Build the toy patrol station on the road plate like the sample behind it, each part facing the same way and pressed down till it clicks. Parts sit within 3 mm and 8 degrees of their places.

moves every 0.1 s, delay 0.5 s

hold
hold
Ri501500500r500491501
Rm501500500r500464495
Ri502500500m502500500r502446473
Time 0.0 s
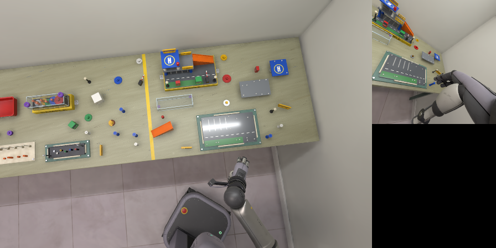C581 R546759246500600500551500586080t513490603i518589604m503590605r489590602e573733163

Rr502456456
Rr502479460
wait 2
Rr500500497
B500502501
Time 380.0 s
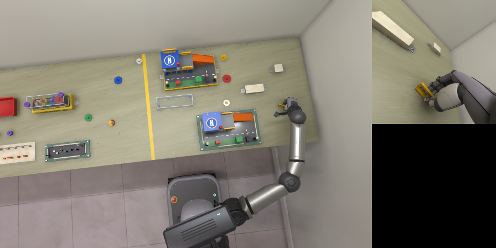C581 R628823328500600500528500596006t513528604i520547605m505546606r492534555e610781231

Rt502516494r500500498
R498498499t501516494i498492497m500492496r500500498
R495489499500499500500i498492497r500500498
R489478498r500500498
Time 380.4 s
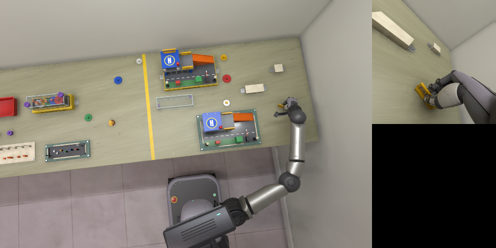C581 R628823328500600500528500596002t513529605i520544606m505543606r492534555e610781231

R474469496500497500500
R460467493500495499500r500500498
R449468490500494499500e504496491
R443470490500494500500e502495494
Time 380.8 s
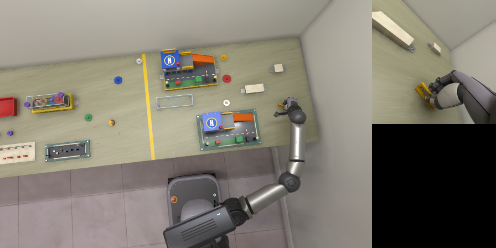C581 R628823328500600500528500596000t513531604i520544605m505543605r492534553e610781231

R441472490500494500500r500501498
R440474490500493500500
R440475489500493500500
R440476489500493500500
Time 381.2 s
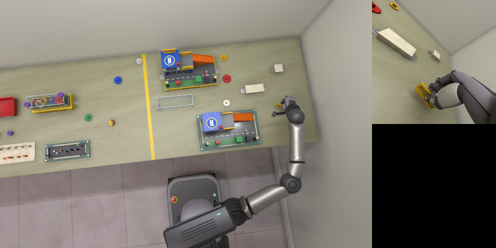C581 R618813326500600500524500597000t513531604i519544605m507543605r492534550e610778228

R440476489500493501500t502516494r500501499
R439476490500493501500
R439476490499493501500e486483511
R439475490499493500500e483482513
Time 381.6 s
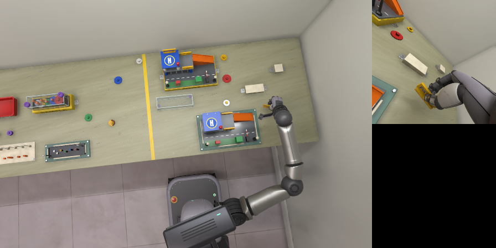C581 R597803323501600501516499599000t513531604i519544605m507543605r492535548e610774228

R439476489500493500500
R440476489500493500500
R439477489500493500500
R439479490500493500500
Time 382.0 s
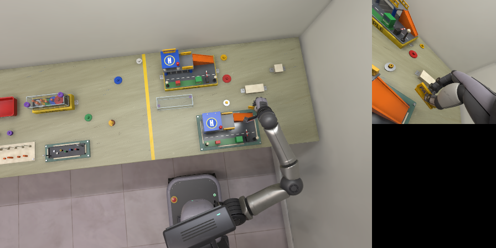C581 R578796320500600501509499600000t513531604i519544605m507543605r492536548e607770230

R438483490500493500500e472481514
R441489490500494501500e473485514
R453502491500495501500e480492512
R468512494500496500500
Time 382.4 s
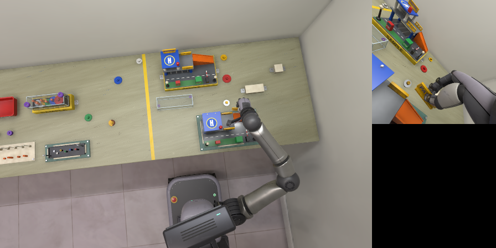C581 R554787316500600501499499600000t513531604i519544605m507543605r492536547e598760235

R483517496
R492514498
R497510499
R499506500
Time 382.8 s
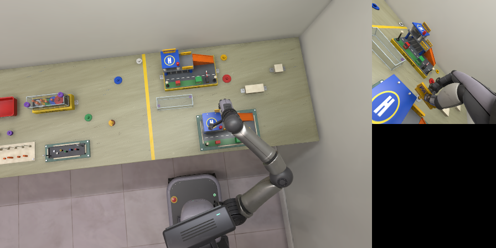C581 R535781313500600500492500600000t513531604i519544605m507543605r492536547e590755239

hold
hold
R499500499
hold
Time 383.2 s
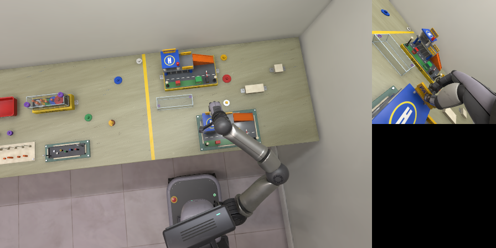C581 R526787312500600500489500599000t513531604i519544605m507543605r492536547e588755242

hold
R500499499501499501500
R500499499501498501500
R500499499501497501500
R499500499501497501500
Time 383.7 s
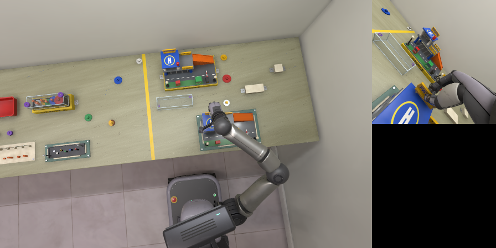C581 R526788312500600500489500599000t513531604i519544605m507543605r492536547e588755242

R499500499501497501500
R500500499502497500500
R500500499502497500500
R499501499501497500500
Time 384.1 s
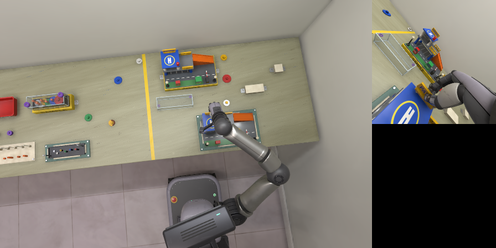C581 R527788312499600501487499599000t513531604i519544605m507543605r492536547e588755241

R499502500
R499502500
R499504500
R499505499
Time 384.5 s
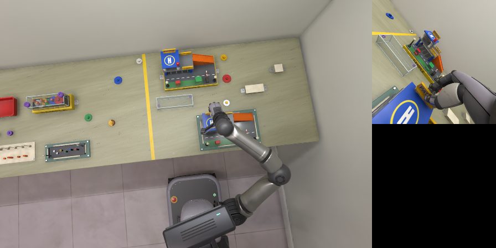C581 R527788312498600503483497599000t513531604i519544605m507543605r492536547e590756241

R499505499
hold
R499501499
hold
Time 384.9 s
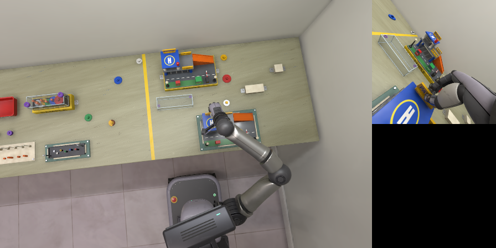C581 R527789312498600503481497598000t513531604i519544605m507543605r492536547e591757241

hold
R499502499t503525489i498489495m497487493
R499504499t505533481i496484492m497483490
R500507500t505534480m497482489
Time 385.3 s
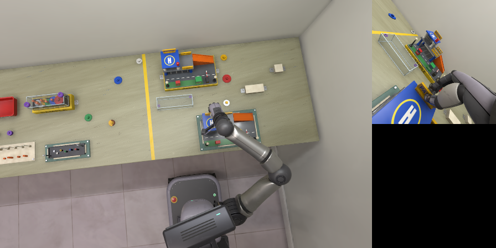C581 R527791312498600503481496598000t513531604i519544605m507543605r492536547e591757241

R500510500
R500514501
R500517501m498483490
R500518501t504533480i494483491m498483489
R500519501
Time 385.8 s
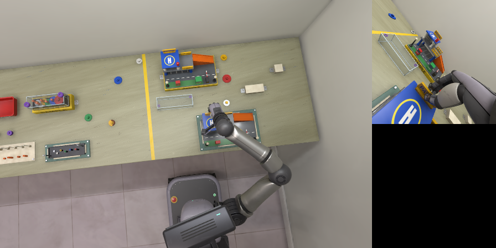C581 R527791312498600504481496598000t514532604i521544605m505543605r492536547e591758241

hold
R501518502498500499500
hold
hold
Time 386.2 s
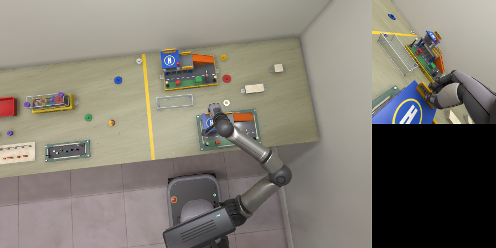C581 R527792312497600505481495598000t514533604i521544605m505543605r492536547e591758241

R500512501e501505503
R500506500
R499503500
R499500500t503526487i496487494m498487493
R499500499t501509497i498495498m499495498
Rt500499500i500501500m500501500
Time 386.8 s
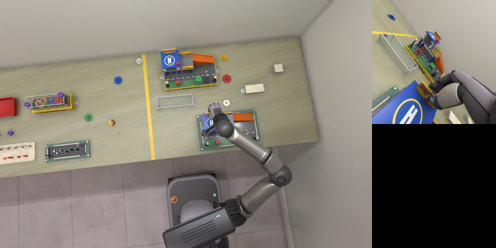C581 R527792312497600506481494598000t514533604i521544605m506543605r492536547e592758241

Rt500498500i499502500m500502500
R499501499t500497499i500503499m500503499
Rt500497499i500504499m500504499
Rt499493500i500509500m500509500r500499504
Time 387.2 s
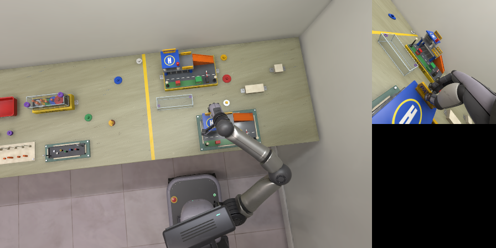C581 R527791312498600504481496598000t514532604i522544605m506543605r492536547e591758241

Rt499496501i499507501
Rm500505501r500499505
Ri499501500r500499504
R499498499r500499504
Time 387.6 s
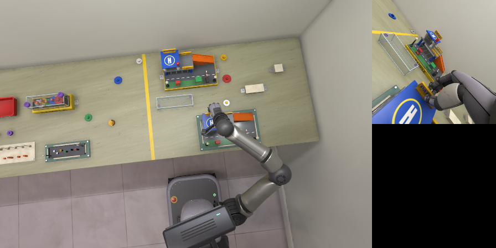C581 R527792312498600503481496598005t514529604i521547605m506546605r492536547e591758241

R499491498
R500482496
R502474487
R504469476
